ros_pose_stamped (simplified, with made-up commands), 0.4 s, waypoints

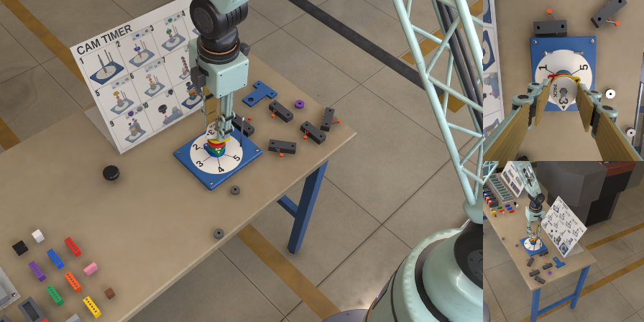R 680 50 929, 0 0 -100, -99 15 0, 46. Camera 85 585 1860, 41 -43 -80, -68 -73 5
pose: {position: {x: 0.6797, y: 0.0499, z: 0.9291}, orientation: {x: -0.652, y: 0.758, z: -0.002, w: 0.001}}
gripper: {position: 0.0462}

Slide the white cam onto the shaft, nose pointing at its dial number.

pose: {position: {x: 0.6798, y: 0.0498, z: 0.9291}, orientation: {x: -0.652, y: 0.758, z: -0.001, w: 0.001}}
gripper: {position: 0.0584}
